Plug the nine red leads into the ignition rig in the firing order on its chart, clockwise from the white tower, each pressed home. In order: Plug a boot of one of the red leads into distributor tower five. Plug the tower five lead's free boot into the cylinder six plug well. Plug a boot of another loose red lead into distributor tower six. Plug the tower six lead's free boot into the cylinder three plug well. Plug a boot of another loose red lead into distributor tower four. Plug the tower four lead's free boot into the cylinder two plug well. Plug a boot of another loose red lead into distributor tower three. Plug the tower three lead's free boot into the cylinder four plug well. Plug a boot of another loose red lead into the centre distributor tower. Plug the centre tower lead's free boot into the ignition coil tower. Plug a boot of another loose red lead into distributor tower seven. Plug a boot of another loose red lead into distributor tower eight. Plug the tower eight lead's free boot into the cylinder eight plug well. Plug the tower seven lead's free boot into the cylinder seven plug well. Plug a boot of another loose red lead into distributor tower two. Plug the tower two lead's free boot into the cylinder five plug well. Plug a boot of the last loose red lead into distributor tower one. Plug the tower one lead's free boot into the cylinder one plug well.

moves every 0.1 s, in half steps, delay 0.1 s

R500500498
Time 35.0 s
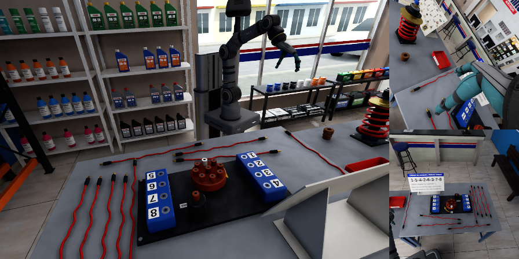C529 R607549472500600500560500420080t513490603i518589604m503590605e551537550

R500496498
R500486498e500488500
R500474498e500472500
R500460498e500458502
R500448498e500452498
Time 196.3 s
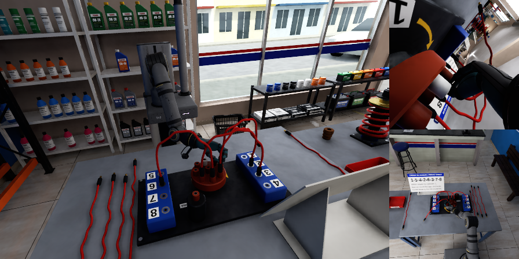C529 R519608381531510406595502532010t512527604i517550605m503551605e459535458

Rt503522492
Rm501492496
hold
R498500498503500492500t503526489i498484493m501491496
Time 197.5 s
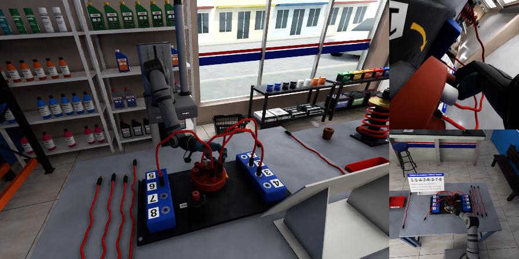C529 R518608381534510406593481532010t509529604i519550605m503553606e456541455

R496516502
R496514502502502504500
R500514502499500508500t509524489i497483492
R500512500499500512500
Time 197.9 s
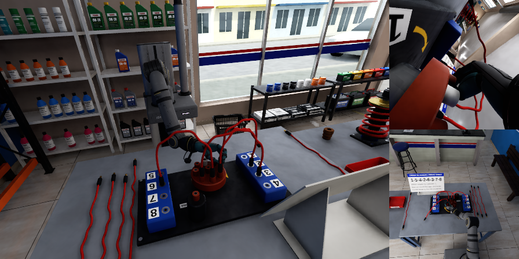C529 R518609381534509406593482532009t509529603i519550605m503553606e456542455

R500510498498500516500
R498506498498502514500t512526488i504484493
hold
R498508498500500504500
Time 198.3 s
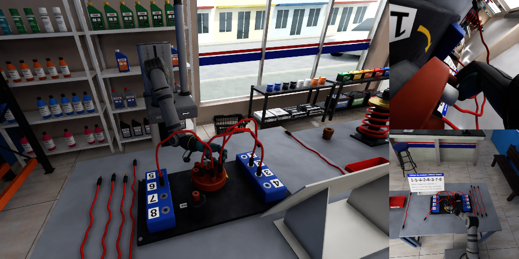C529 R518609381533510406594490532010t509528604i516550605m503551605e457540455

hold
hold
R498504498499500512500
R500498500496500520500t508520492i498487495m500491496e515478512
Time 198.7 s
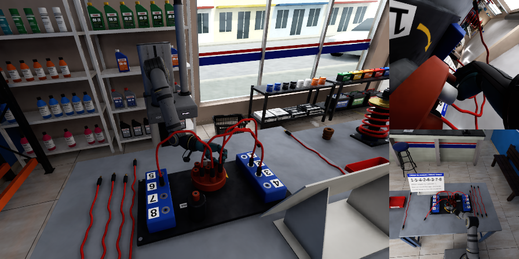C529 R519609381533509406594491532010t510528604i520549605m504551605e457540456

R500498500496502518500t503507498i499496498m500497499
Rt498500500i500501500m500501500
Rt498499500m500502500
Rt499499500i500501500m500503500
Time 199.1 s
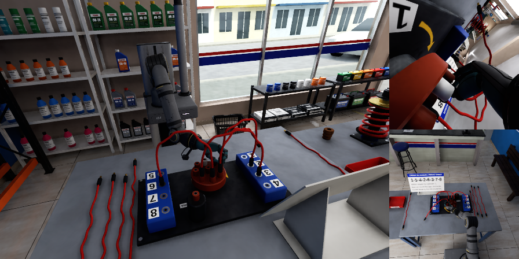C529 R519609381531510406595500532013t511526604i520551605m504552605e459537457

Rt499498500i500502500m500503500
Rt500495500i500505500m500506500
Rt501493500i499508500m500506500
Rt502495500i499506500
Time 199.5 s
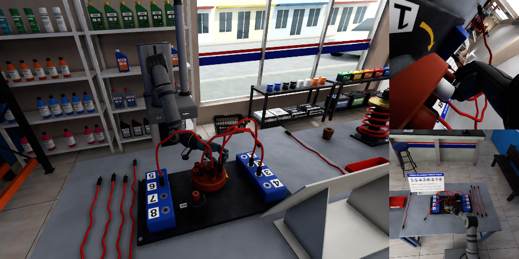C529 R519609381531510406595500532020t510522604i520555605m503557605e459537457

hold
R498496502i499501500
R492486521t501500500
R485472543
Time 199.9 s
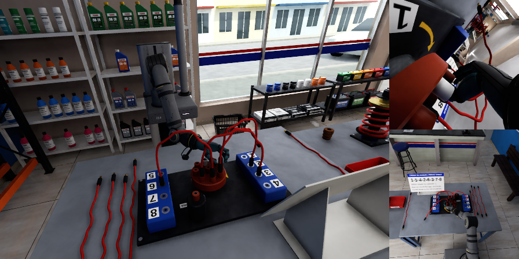C529 R518609382531511406595500532028t512519604i518559605m503560605e459536457

R480452556
R480438558
R483434548
R488442539
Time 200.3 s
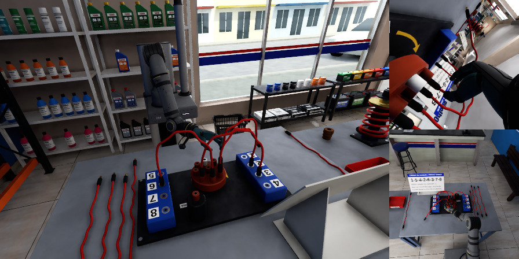C529 R515600392531511406595500531028t513519604i518559605m503560605e457526462

R492462521
hold
R498496500
hold
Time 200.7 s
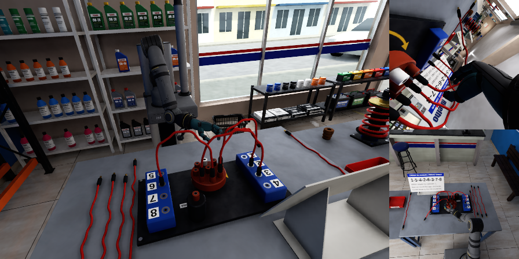C529 R514593395531511406595500531028t513519604i518559605m503560605e455519468

hold
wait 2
R494480521
R487458541
R484428555
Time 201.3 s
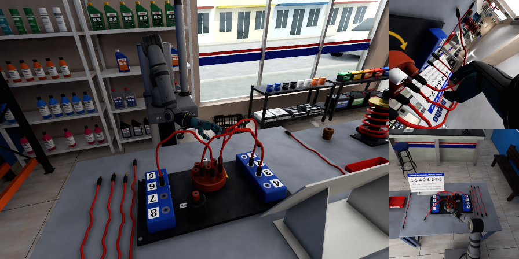C529 R513591397531511406595500531028t513519604i518559605m503560605e455518469

R484410553
R489394545
R492388535
R495390524
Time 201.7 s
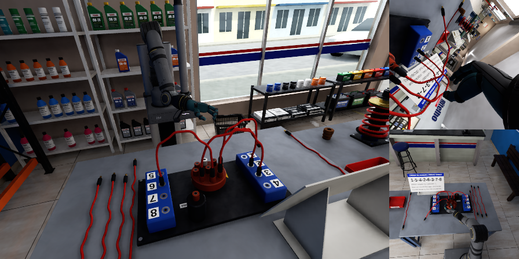C529 R511574407531511406595500531028t513519604i518559605m503560605e453506484

R496398514
R497414508
R498432504
R498458502
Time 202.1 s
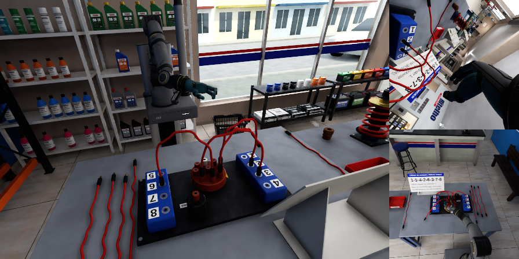C529 R510556410531511406595500531028t513519604i518559605m503560605e452498501

hold
R500496498
hold
R500500498
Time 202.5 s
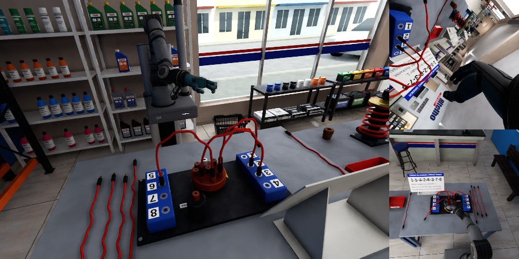C529 R510553410531510406595500531028t513519604i518559605m503560605e452497505

hold
hold
B502503500
B507512500
B513524500
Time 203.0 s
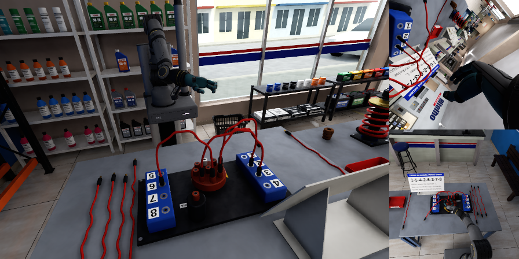C529 R511552410531510406595500532028t513519604i518559605m503560605e452497505

B520535500
B525544500
B529550499
B530553499
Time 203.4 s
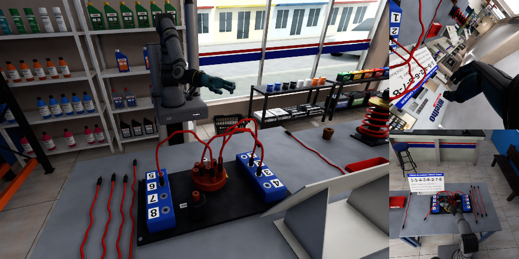C529 R529553405531510406595500532028t513519604i518559605m503560605e467497500

B529552500
B527547500
B523539499
B516529499
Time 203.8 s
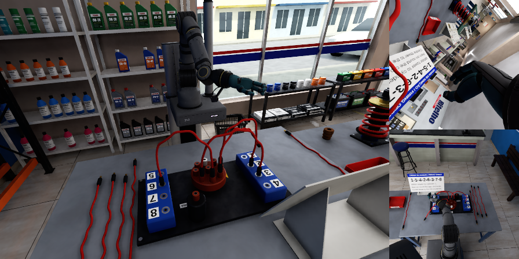C529 R553553398531510406595500531028t513519604i518559605m503560605e492497493

B509517500
hold
hold
hold
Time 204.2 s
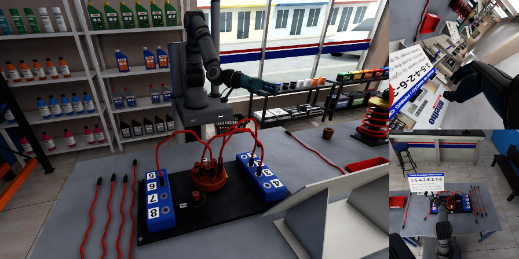C529 R559553396531510406595500531028t513519604i518559605m503560605e501497491

hold
hold
hold
hold
hold
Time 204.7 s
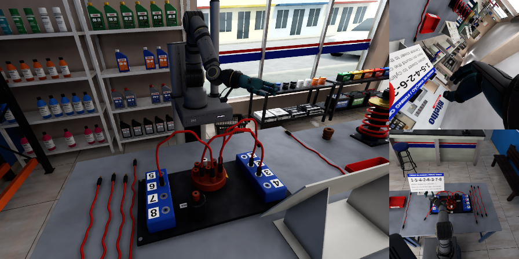C529 R559553396531510406595500531028t513519604i518559605m503560605e501497491

R502504500498500504500
R504510502493498511500
R508520505487494523500
R513530507482490532500
R517538510475488542500
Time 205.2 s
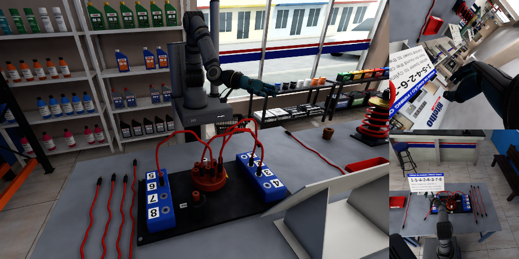C529 R560554396532509406594508532028t513519604i518559605m503560605e501498491

R521546512468482551500
R524554519461476560500
R526560523454470567500
R529564529448462575500
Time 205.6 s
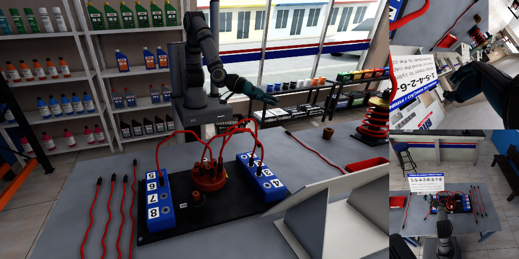C529 R564563399540501409582543537028t513519604i518559605m503560605e502498488

R529568533443454580500
R530568537439446584500
R530572541434436585500
R529572547430426587500e508508479
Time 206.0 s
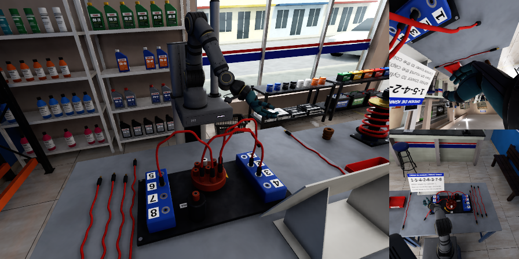C529 R570575406565497424539587530028t513519604i518559605m503560605e504499485

R525574551428418589500e508508479
R520572555426410588500e512508479
R518572556426402588500e516508480
R512570554428398587500e516508480
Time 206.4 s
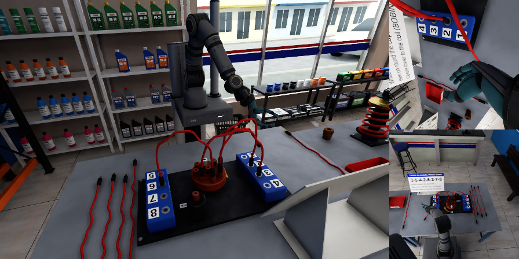C529 R576589416592516464478597488028t513519604i518559605m503560605e506500482

R505566551430394585500e518510482
R497562548433392583500e518510482
R493556544435392579500e518510484
R490548535439394576500e518512484
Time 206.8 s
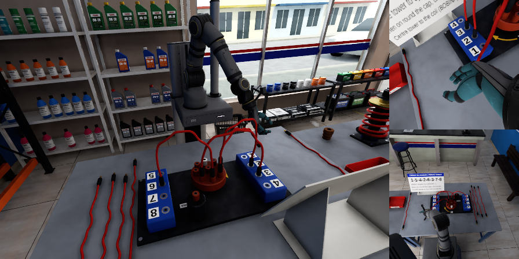C529 R577603427579560508463558427028t513519604i518559605m503560605e509502478

R489540527444398574500e518512486
R488532519448404571500e517510488
R489524513453410565500e517510488
R489518507455418560500e515508490
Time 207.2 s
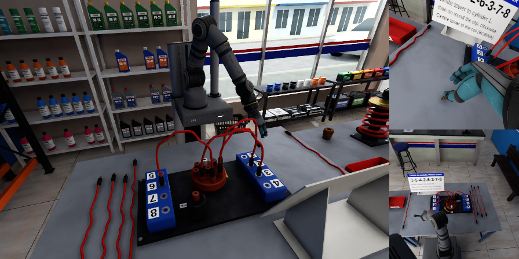C529 R574612433531594516506515401028t513519604i518559605m503560605e512504475

R492512503460428556500e515508492
R494506501465436548500e513508493
R496502498469446543500
R496500498474456535500
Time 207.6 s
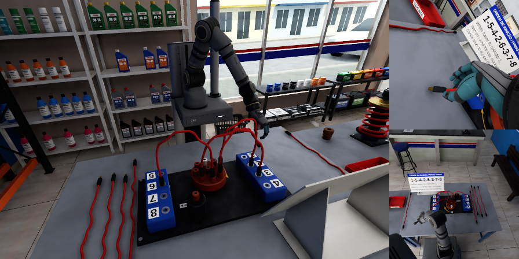C529 R571615434492599495550499413028t513519604i518559605m503560605e515506474

R498498498479466526500e507504495
R498498498486476519500
R498498496493486511500
hold
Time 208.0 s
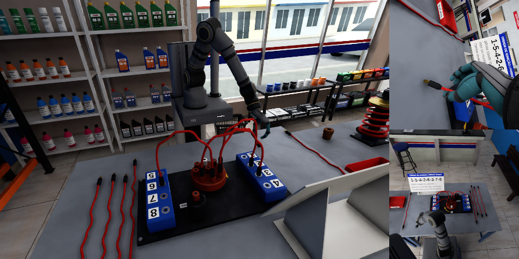C529 R570615433477594476570499428028t513519604i518559605m503560605e516506473

hold
hold
hold
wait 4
R503516506498496502500
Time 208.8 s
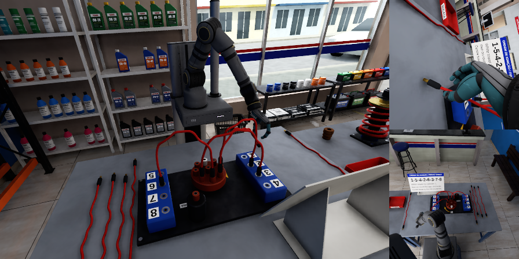C529 R570615433475593475572500430028t513519604i518559605m503560605e517506473

R509536511496492502500
R511550511496492504500
R508554505496492502500
R502546500
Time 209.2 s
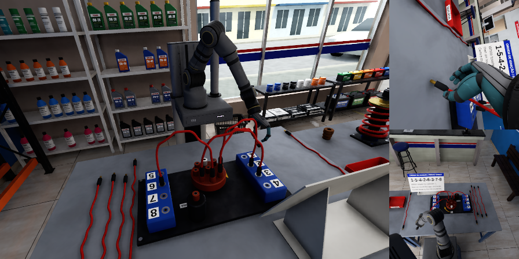C529 R572622434475592472574500433028t513519604i518559605m503560605e520510469

R496536498
R496520498500498500500
hold
hold
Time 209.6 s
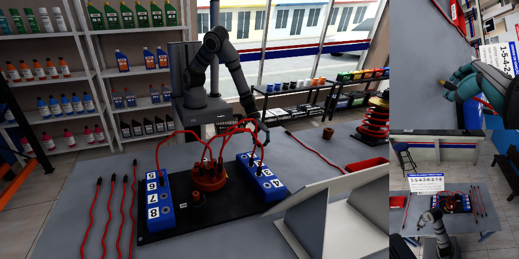C529 R572628434475592470576500435028t513519604i518559605m503560605e523515464

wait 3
R498498498
hold
hold
R500500498
hold
hold
Rt500502500i500498500m500497500
Rt500505500i500495500m500495500
Rm500495500
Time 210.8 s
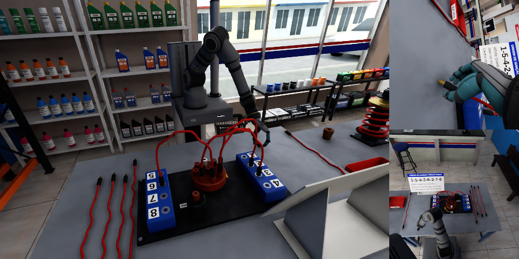C529 R572628434475592470576500435027t513519604i518559605m503559605e523515464

Rt500504500i500495500m500495500
Rt500504500i500495500m500495500
Ri500495500m500495500
Rt500504500i500495500m500494500
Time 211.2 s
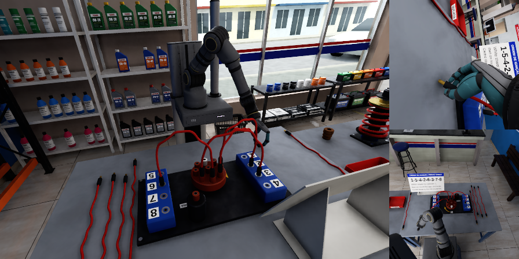C529 R572628434475592470576500435016t513524604i518553605m503553606e523515464

Rt500499500i500495500m500494500
Rt500507498i499496498m500498498
Rt501516494i499492496m500497497
Rt502524491i499489495m500495497
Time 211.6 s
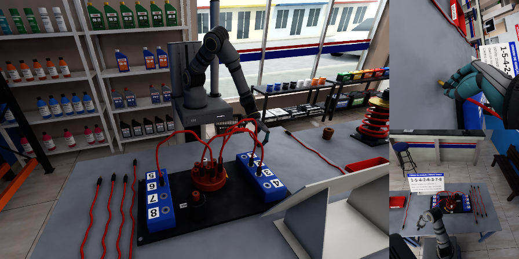C529 R572628434475592470576500435012t513524605i518549605m503549606e523515464

Rt502521492m500494497
Rm501493497
Ri500487495m501492496
hold
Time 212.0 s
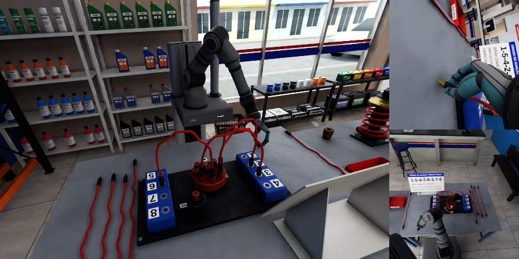C529 R572628434475592470576500435009t513528604i517549605m503550605e523515464

hold
R498472496498502504500
R499442490493504507500
R504414480486508515500t502516494i498491496m500493497e485460549
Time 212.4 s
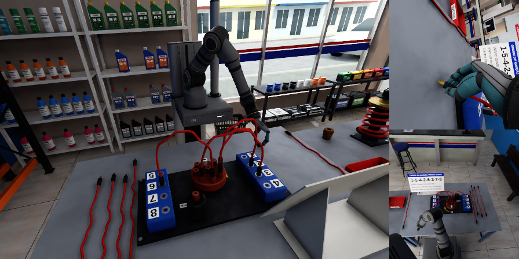C529 R572627434474592470576500434009t513528604i519548605m504550605e523514465

R507404471481514522500t502513496i498493497m500494497e489468543
R509406457479518528500t502514495i498492497
R510418441477518530500t502516494i499490496m500493497
R511440415479516530500t502519493i499489496
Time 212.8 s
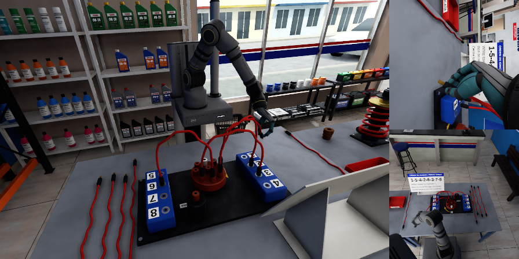C529 R573610428461584463570501429010t513527604i518549605m503550605e521508473

R512460393479516528500i499488495m501492497
R511480379481514524500t502520493i499487495
R510492374482512520500
R506500372484510518500
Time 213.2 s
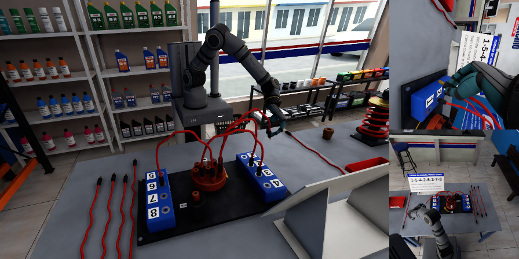C529 R575601410443571458562504422009t513528604i517549605m504550605e526514468

R502502369484508518500
R498502369482508518500
R492504372482510520500
R473508378482510520500
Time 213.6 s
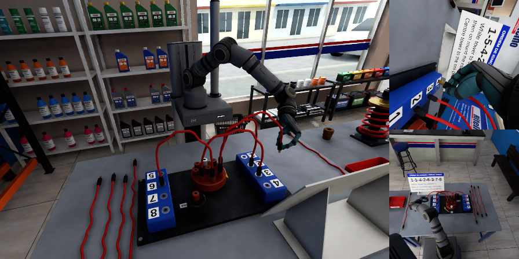C529 R575600386432559457556503417009t513528604i517549605m504550606e533527460

R450512390482510518500
R429518414484506514500
R418526441489504511500
R426532462493502507500
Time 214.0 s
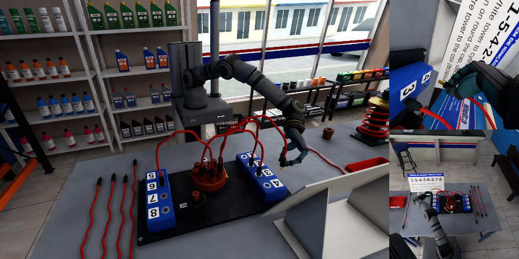C529 R568602366422545457549501413009t513528604i517549605m504550606e536542454

R444534476495502506500t500514495i500492497m500494497
R469524487
R487512495
hold
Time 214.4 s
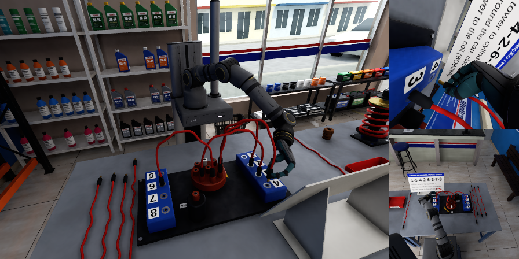C529 R557608361420540456548500412009t513527604i518549605m504550605e534544451

hold
hold
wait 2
R500506502505498492500
R502514502510498485500
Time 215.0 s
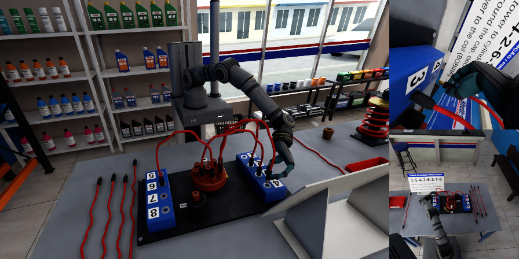C529 R556608360420541456548500412009t513528604i518549605m504550605e534544451

R500518502511498487500
R500518502507498493500
R500512502
R498506500500500498500
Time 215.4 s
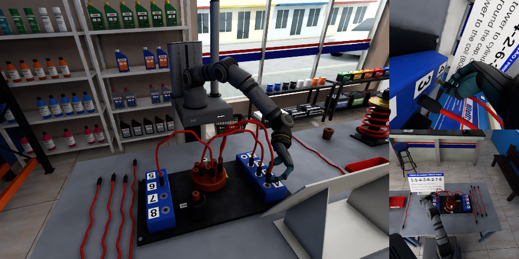C529 R557612361423548458549501413009t513528604i518549605m504550605e532544450

hold
hold
hold
R498502500t501517494i499489496m500492497
R498506500498500498500t501518493
